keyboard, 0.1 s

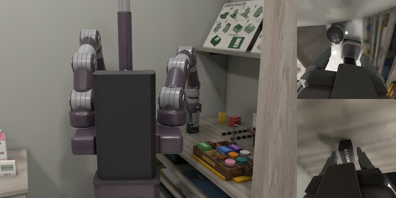R 251 550 1769, 0 100 0, 37 0 -93, 64. L -260 472 1696, 0 100 0, 100 0 2, 94. Base. Camera 605, 0 22 97, 100 1 0

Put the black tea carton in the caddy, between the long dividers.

R> x26
